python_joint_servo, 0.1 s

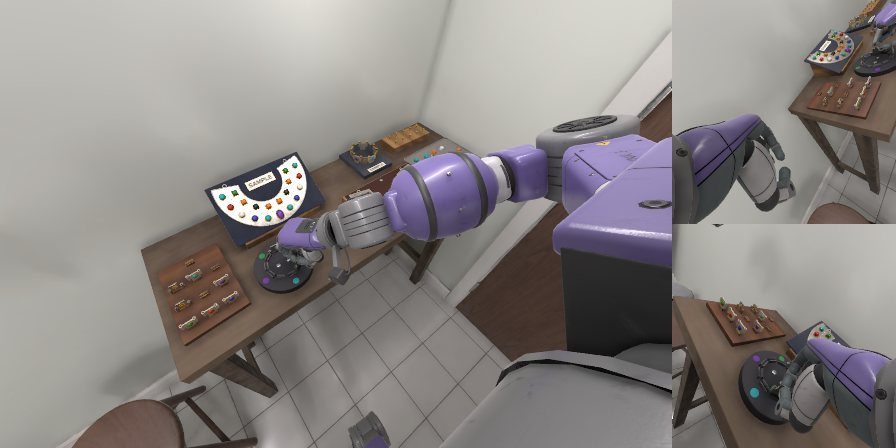R joints 79 63 -88 128 21 -44 56, 422 -128 34, 10 8 -99, 84 52 13, 0, tips 17 38 106, 19 51 108, 6 45 63, -10 42 56. L joints 68 92 -58 125 75 -40 12, 418 317 128, 0 0 -100, -90 43 0, 4, tips 18 -33 107, 18 -61 108, 6 -43 74, -10 -40 66. Torso joints 431. Base. Head -34 52. Camera 149 -42 507, 51 -34 -79, -56 -83 0
right.servo_j([1.379, 1.105, -1.537, 2.238, 0.368, -0.773, 0.977])
right.gripper.move(0.000)
right.move_thumb(0.017, 0.038, 0.106)
right.move_index(0.019, 0.051, 0.108)
right.move_middle(0.006, 0.045, 0.063)
right.move_ring(-0.010, 0.042, 0.056)
left.servo_j([1.185, 1.612, -1.010, 2.174, 1.308, -0.694, 0.211])
left.gripper.move(0.004)
left.move_thumb(0.018, -0.033, 0.107)
left.move_index(0.018, -0.061, 0.108)
left.move_middle(0.006, -0.043, 0.074)
left.move_ring(-0.010, -0.040, 0.066)
torso.move(0.431)
base.move(0.000, 0.000, 0.000)
head.move(-0.590, 0.903)

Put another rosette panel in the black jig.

right.servo_j([1.364, 1.099, -1.537, 2.224, 0.351, -0.764, 0.982])
right.move_thumb(0.019, 0.047, 0.101)
right.move_index(0.021, 0.044, 0.103)
left.gripper.move(0.005)
left.move_index(0.018, -0.060, 0.108)
left.move_middle(0.005, -0.043, 0.074)
left.move_ring(-0.009, -0.040, 0.066)
